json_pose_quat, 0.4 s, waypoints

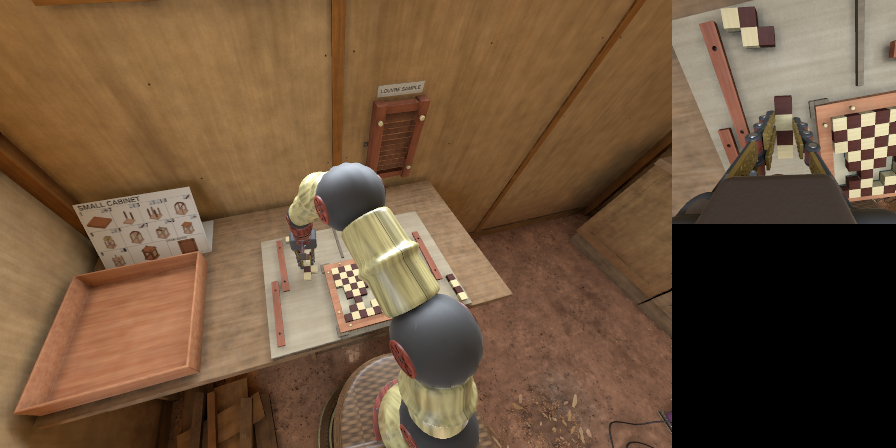R 588 201 96, 1 1 -100, -7 -100 -1, 27. Base. Camera 55 181 969, 62 -12 -77, -18 -98 0
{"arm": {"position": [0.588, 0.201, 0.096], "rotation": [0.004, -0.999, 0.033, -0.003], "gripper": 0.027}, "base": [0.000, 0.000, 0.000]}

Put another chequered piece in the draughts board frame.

{"arm": {"position": [0.484, 0.117, 0.095], "rotation": [0.002, -1.000, -0.016, -0.001], "gripper": 0.017}}
